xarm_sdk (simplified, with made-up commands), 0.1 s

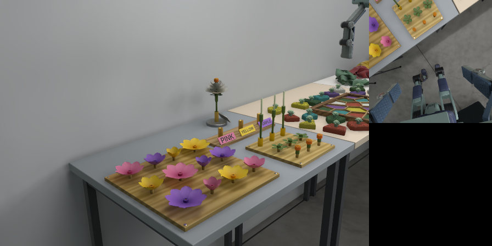R 388 -91 336, 0 0 -100, 0 -100 0, 138. Base. Camera -243 680 475, 87 -37 -32, -40 -92 -4
arm.set_servo_cartesian([388.4, -90.8, 336.4, 180.0, 0.0, 0.0])
arm.set_gripper_position(850)
base.move(0.0, 0.0, 0.0)

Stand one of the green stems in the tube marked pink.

pass
